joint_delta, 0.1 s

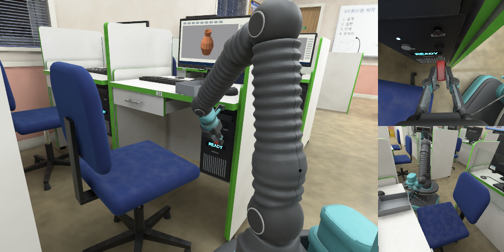R joints 75 7 128 -57 40 103, 61 -479 584, -43 -44 -79, -71 71 0, 18. Torso joints 138. Camera 335 396 954, -16 -93 -32, -99 15 4

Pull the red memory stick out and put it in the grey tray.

R483493510499510515482
